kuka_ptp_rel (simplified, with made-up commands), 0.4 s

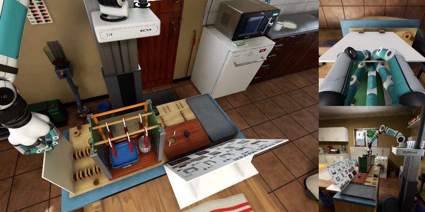R joints 34 52 78 0 50 -160, 590 -353 255, 0 0 -100, -59 81 0, 10, tips 0 -17 147, 16 -6 147, 6 8 151, -7 10 150, -9 -3 151. Torso joints 987. Base. Camera 940 -98 757, -60 25 -76, 35 94 4

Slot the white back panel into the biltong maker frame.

PTP_REL {A1 0.55, A2 -3.06, A3 0.04, A4 1.85, A5 3.65, A6 0.34}
GRIP(25.0)
SET_thumb({thumb_x 0.0, thumb_y 24.2, thumb_z -16.3})
SET_index({index_x -32.3, index_y 11.2, index_z -25.5})
SET_middle({middle_x -19.3, middle_y -25.8, middle_z -34.7})
SET_ring({ring_x 17.7, ring_y -25.5, ring_z -34.2})
SET_little({little_x 34.4, little_y 11.6, little_z -33.7})
